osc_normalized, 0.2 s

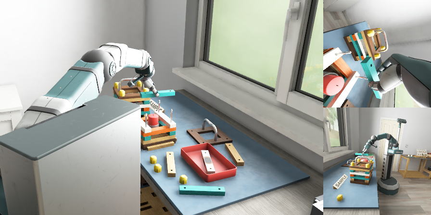R 293 -792 209, -33 -44 -84, 81 -59 0, 12, tips 16 28 124, 16 66 125, 7 45 63. Base. Camera -493 350 714, 51 -77 -38, -83 -56 3

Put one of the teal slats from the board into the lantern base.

[-0.004, 0.003, 0.003, 0.000, 0.000, 0.000, 1.00, 0.000, 0.000, 0.000, 0.000, 0.000, 0.000, 0.000, 0.000, 0.000, -0.214, -0.006, 0.098]
